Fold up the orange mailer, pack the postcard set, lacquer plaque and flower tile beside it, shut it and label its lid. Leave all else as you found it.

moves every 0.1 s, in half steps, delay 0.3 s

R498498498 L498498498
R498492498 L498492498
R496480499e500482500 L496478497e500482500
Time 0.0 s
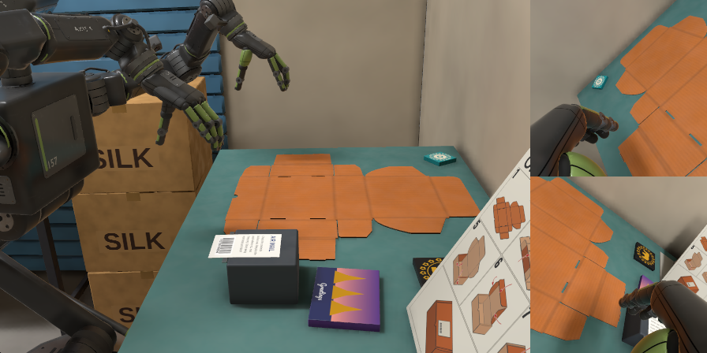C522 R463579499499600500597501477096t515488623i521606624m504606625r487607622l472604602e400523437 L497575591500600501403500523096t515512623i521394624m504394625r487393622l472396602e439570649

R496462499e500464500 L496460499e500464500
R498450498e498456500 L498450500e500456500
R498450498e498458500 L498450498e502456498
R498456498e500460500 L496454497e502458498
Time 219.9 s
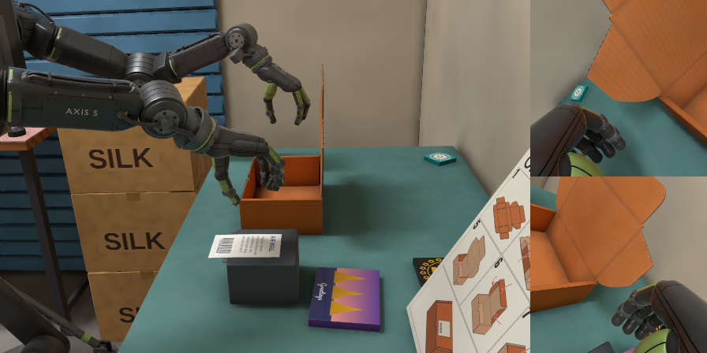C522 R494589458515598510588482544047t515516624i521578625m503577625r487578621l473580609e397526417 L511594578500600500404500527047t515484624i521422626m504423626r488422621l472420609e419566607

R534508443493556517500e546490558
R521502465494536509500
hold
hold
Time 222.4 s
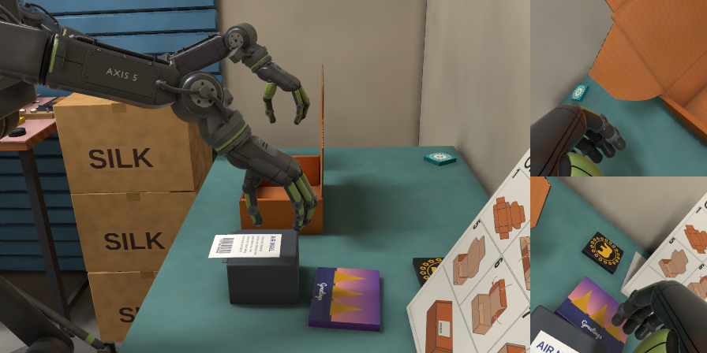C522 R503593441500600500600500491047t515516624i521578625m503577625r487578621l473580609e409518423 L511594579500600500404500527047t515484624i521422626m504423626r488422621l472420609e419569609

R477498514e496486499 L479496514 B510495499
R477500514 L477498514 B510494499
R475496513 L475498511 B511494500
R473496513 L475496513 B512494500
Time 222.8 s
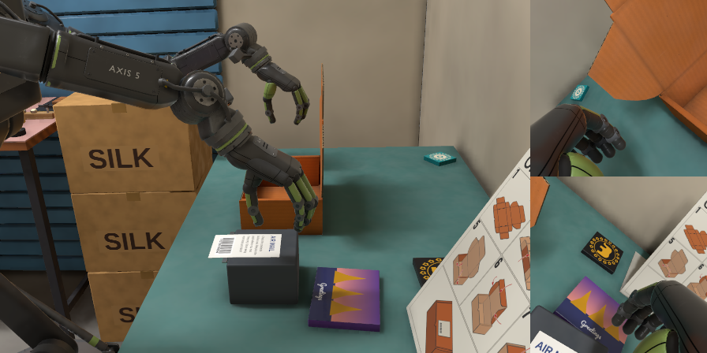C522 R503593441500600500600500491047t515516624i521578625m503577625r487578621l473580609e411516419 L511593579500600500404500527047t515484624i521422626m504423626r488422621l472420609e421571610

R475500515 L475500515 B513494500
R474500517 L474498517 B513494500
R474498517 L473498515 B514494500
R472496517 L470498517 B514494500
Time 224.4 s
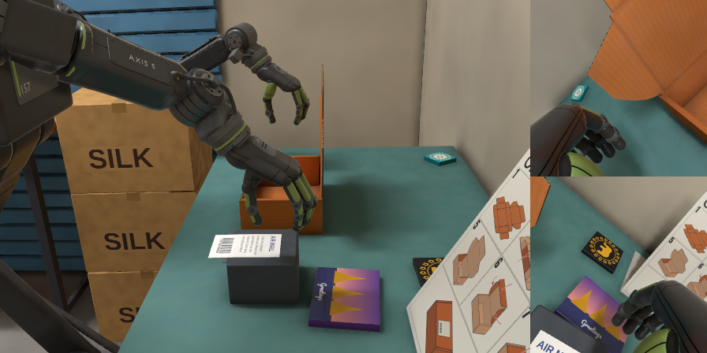C522 R503593441500600500600500490047t515516624i521578625m503577625r487578621l473580609e426510398 L511594579500600500404500527047t515484624i521422626m504423626r488422621l472420609e424576615

R470500517 L470498517 B515493499
R468500516 L470498517 B515493499
R470496519 L470496519 B514493500
R472498517 L470498517 B514493500
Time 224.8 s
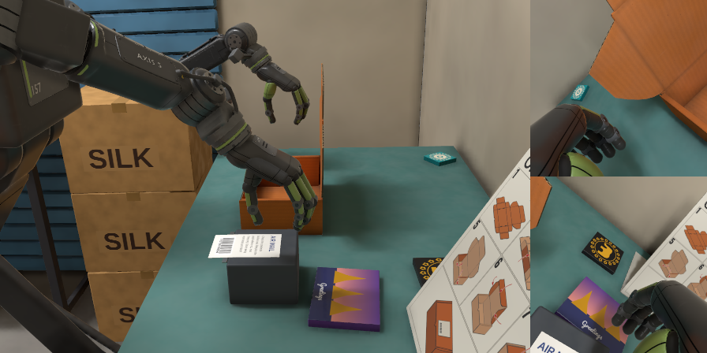C522 R503593441500600500600500491047t515516624i521578625m503577625r487578621l473580609e431509394 L511594579500600500404500527047t515484624i521422626m504423626r488422621l472420609e425575616

R472498517 L470498517 B514493500
R473498515 L473498515 B514493500
R473500515 L475498515 B513494500
R473500513 L473498513 B513494500
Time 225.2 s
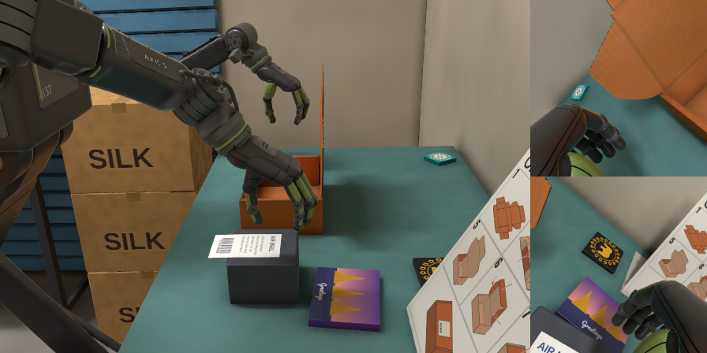C522 R503593441500600500600500490047t515516624i521578625m503577625r487578621l473580609e436509389 L510593579500600500404500528047t515484624i521422626m504423626r488422621l472420609e424574616

R475498515e502494502 L473498515 B513494500
R477498514 L475498513 B512494500
R477498512 L477498512 B511495499
R477498512 L478498510e477488514 B510495499
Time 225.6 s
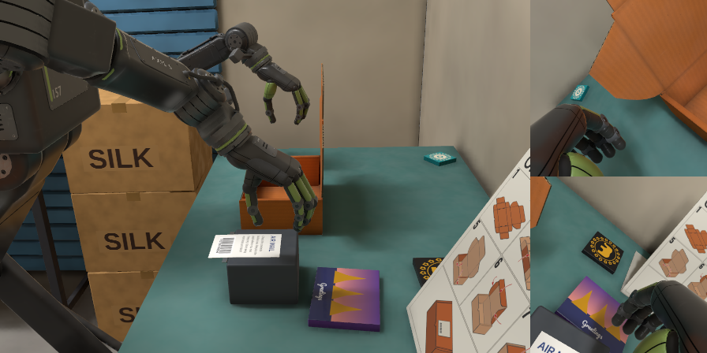C522 R503593441500600500600500490047t515516624i521578625m503577625r487578621l473580609e441509386 L510593579500600500404500528047t515484624i521422626m504423626r488422621l472420609e424573616

R479498512 L479498512500498500500 B510495500
R482498511 L482496511 B510495500
R482500509 L482498509 B509496500
R484500507 L484498509 B508496500
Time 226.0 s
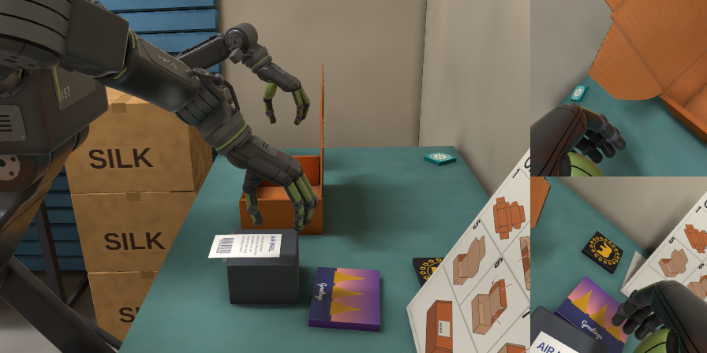C522 R503593442500600500600500490047t515516624i521578625m503577625r487578621l473580609e446508383 L511593579500600500404500527047t515484624i521422626m504423626r488422621l472420609e423570617

R484498509 L484498509 B507497500
R484496507 L484498507 B506497500
R487498506 L487498506 B506497500
R489498504 L487498504 B505497500
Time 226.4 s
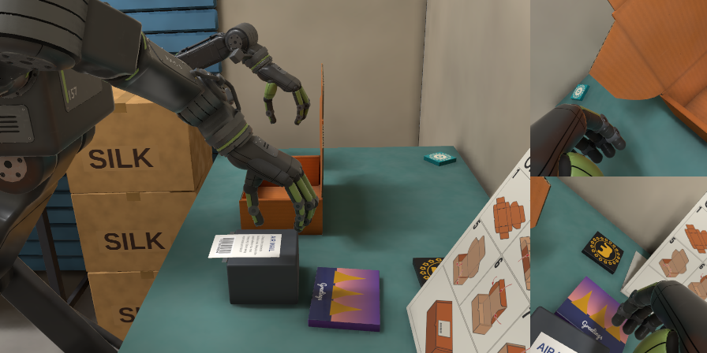C522 R503593441500600500600500490047t515516624i521578625m503577625r487578621l473580609e450509381 L511594579500600500404500527047t515484624i521422626m504423626r488422621l472420609e422570616

R491500502 L489498502 B504498500
R491498502 L491496502 B503499500
R493498503 L493498503 B503499500
R495498503 L495498503
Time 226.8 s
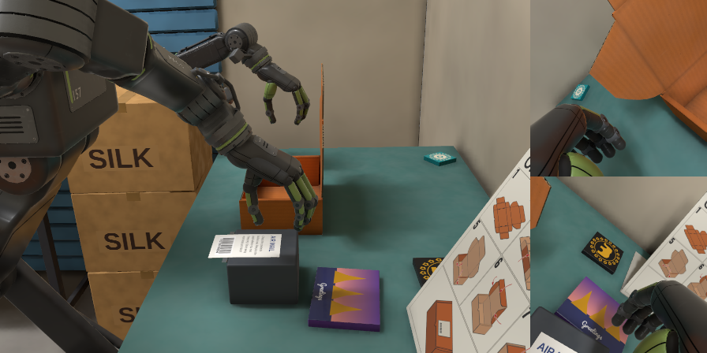C522 R503593441500600500600500490047t515516624i521578625m503577625r487578621l473580609e452509380 L511594579500600500404500527047t515484624i521422626m504423626r488422621l472420609e422570615

hold
R496498499
hold
hold
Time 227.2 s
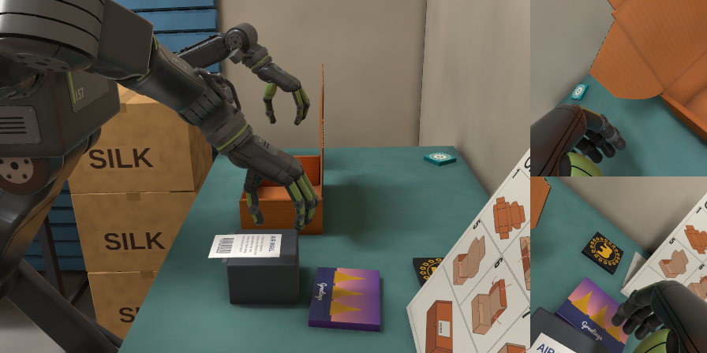C522 R503593442500600499600500490047t515516624i521578625m503577625r487578621l473580609e453509380 L511594579500600499404500527047t515484624i521422626m504423626r488422621l472420609e422570615

hold
hold
Rt500494501i500509500m500504501r500501500
Rt499477499i500526496m500516499r500510500l499504499
